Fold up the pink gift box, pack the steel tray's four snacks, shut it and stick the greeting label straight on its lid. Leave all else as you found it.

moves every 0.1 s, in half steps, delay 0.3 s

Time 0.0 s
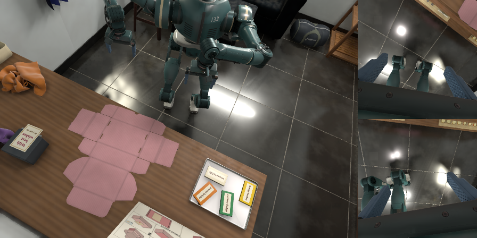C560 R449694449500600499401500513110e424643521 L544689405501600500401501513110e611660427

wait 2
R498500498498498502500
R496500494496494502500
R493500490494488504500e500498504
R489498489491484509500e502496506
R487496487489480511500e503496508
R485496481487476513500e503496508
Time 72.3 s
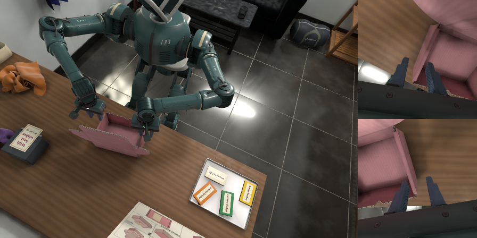C560 R426715369500600500404500527034e387651433 L488713348499600498400499505034e561659370

R442490585502504500500 L573504462500436500500
R442490585 L568508465500436502500
R442492585502504502500 L564514467500436502500
R446492578 L558516472500440500500
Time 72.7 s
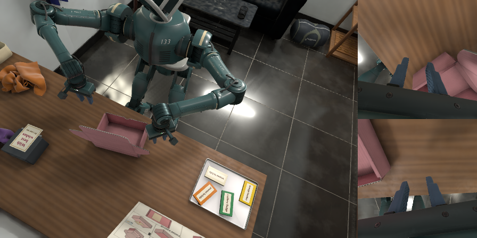C560 R413712390500600499405500530034e374650453 L504711341499600498410499456034e572658373

R468494549 L535512481500464500500
R489498515 L510504493500488500500
hold
hold
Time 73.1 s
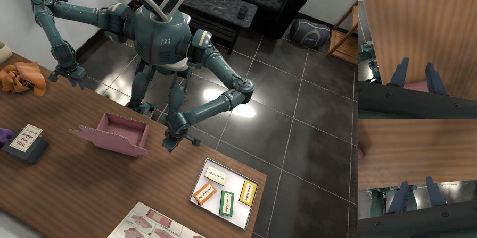C560 R400710408500600500405500533034e366656474 L518714334499600498441498419034e581660376

hold
hold
L500500500
R498498500
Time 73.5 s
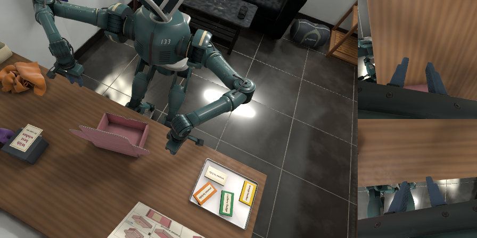C560 R399710410500600500405500532034e366657476 L519714333499600498446498416034e582660376

hold
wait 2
B504502500
B515507500
B529514499
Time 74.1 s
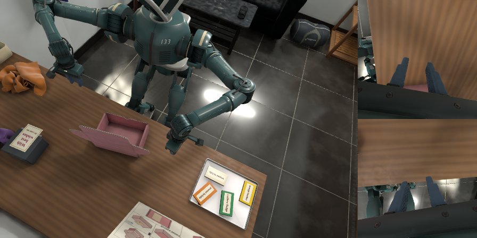C560 R399710410500600500405499533034e366657476 L519714333500600498446498416034e582660376

B538519498
B539519498
B531515499
L500498502 B517508499
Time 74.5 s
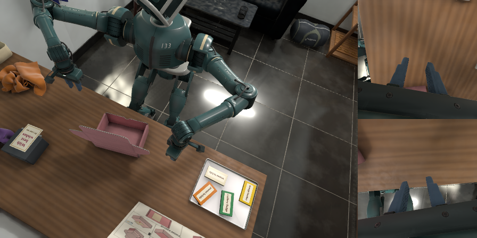C560 R399710401500600500406500533034e366657470 L520714324500600498446498416034e582660369

hold
hold
hold
hold
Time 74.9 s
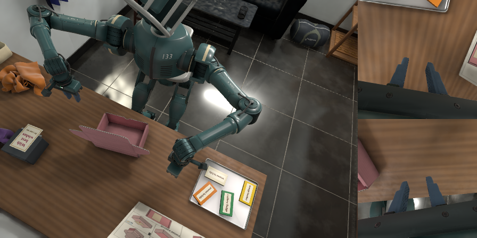C560 R401710388500600501406499533034e368657455 L521715310500600498445498416034e584660353

hold
hold
L519502491500472500510
L541506479502446500520
L562508465502436502500
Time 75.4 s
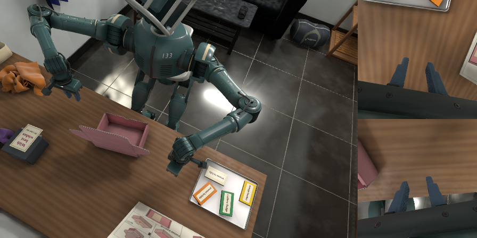C560 R401710389500600500406499533034e368657456 L521714312500600498445498416034e584660354

L575510458500436502517
L575512460500436500500
L569510463502436500511
L564508465500436500500
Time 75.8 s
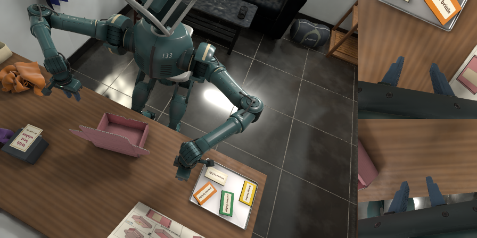C560 R401710389500600500406500533034e368657456 L529715307500600499475499403054e587661355

L564508465500436500511e511500507
L564508465500436500500e504498502
L560508467500440500500
L537506481500464500500
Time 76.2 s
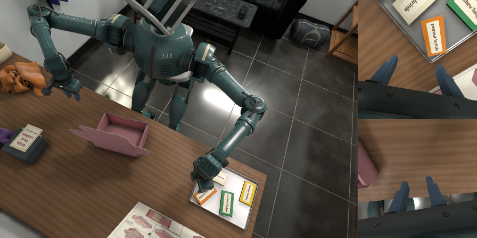C560 R401710389500600500406500533034e368657456 L544717299500600499525499403074e591663357

hold
hold
hold
L498534498500500500493
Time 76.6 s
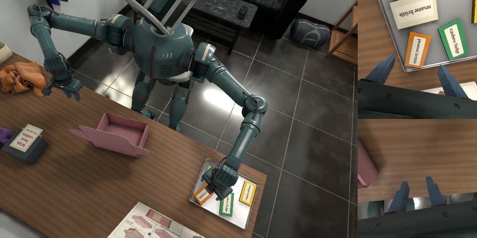C560 R401710389500600500406499533034e368657456 L556719292500600500562500421084e592664358

L496568498500500500489
L496578498
L496566498
L498556500
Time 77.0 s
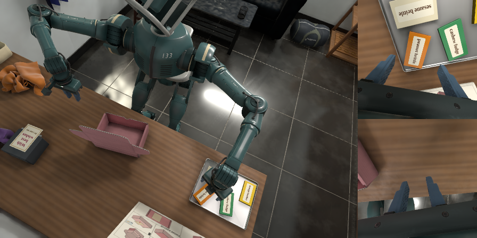C560 R401710389500600500406500533034e368657456 L556722292500600500562500421079e592665358

L498548500
L498528500
L500508500
hold
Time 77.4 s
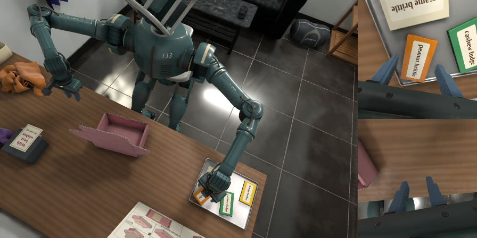C560 R401710389500600500406499533034e368657456 L555737292500600500562500421073e591670356

L500500500500500500476
hold
hold
hold
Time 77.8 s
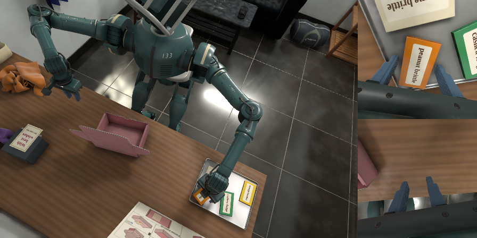C560 R401710389500600500406499533034e368657456 L555741292500600500562500421073e591672356

hold
hold
L500498500500500500492
hold
hold
L500500500
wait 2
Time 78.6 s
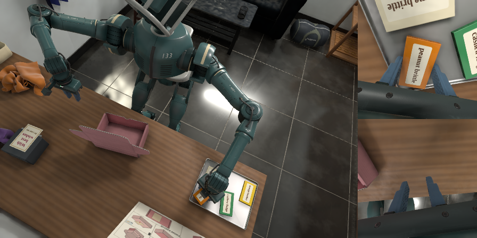C560 R401710389500600500406499533034e368657456 L555741292500600500562500421055e591672356

hold
L496468506
L489438517500504500500
L477426540500522500500
L467432563502542500500e528466524
L456434580502548500500e528472524
L449440590502550500500e524482520
